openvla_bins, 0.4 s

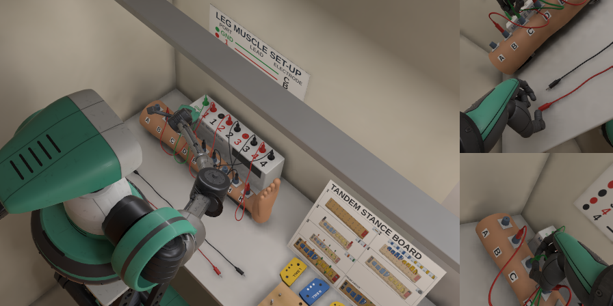R -174 -97 1852, -15 50 85, 27 -81 52, 1, tips 17 34 107, 18 56 109, 6 45 63, -10 43 56, -22 42 51. L -417 40 1883, -6 58 81, -72 54 -43, 12, tips 18 -28 107, 18 -66 108, 6 -44 74, -10 -40 66, -21 -39 60. Base. Camera 2420, 6 -58 -81

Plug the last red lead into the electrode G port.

128 128 128 128 128 128 0 128 128 128 128 128 128 128 128 128 128 128 128 128 128 128 127 127 129 128 128 128 31 128 128 128 128 128 128 128 128 128 128 128 128 128 128 128 128 128 128
